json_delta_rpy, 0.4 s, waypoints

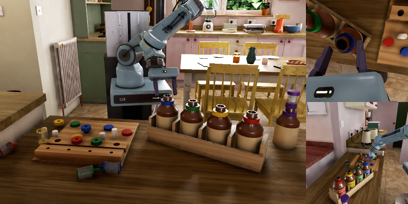R 588 75 178, 57 2 -82, 5 -100 0, 55. Base. Camera 1453 -63 464, -93 13 -35, 13 99 1

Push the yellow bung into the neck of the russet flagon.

{"arm": {"position": {"x": -28.7, "y": -67.9, "z": 12.2}, "rotation": {"roll": 0.1, "pitch": 0.0, "yaw": -6.9}}, "base": {"forward": 0.3, "left": -0.2, "turn_left": 0.0}}
